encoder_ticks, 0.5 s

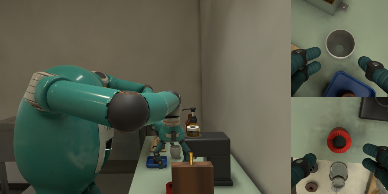R joints 77 50 -70 111 -98 87 -113, 400 -115 119, 0 1 -100, 99 16 0, 66, tips 0 -42 146, 12 41 147, -12 41 147. L joints 64 57 -73 136 -140 101 27, 384 205 98, 47 23 -85, 45 -89 0, 53, tips 0 36 145, 12 -34 146, -12 -35 147. Torso joints 485. Base. Camera 394 -868 460, -10 99 -12, 99 10 -6
2929,2618,1250,3314,931,3039,766,66,0,-42,146,12,41,147,-12,41,147,2776,2695,1213,3592,453,3200,2355,53,0,36,145,12,-34,146,-12,-35,147,485,0,0,2048

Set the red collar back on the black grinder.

2890,2601,1221,3298,878,3002,760,67,0,-42,146,12,41,147,-12,41,147,2775,2695,1213,3592,453,3200,2355,54,0,36,145,12,-34,146,-12,-35,147,485,0,0,2048
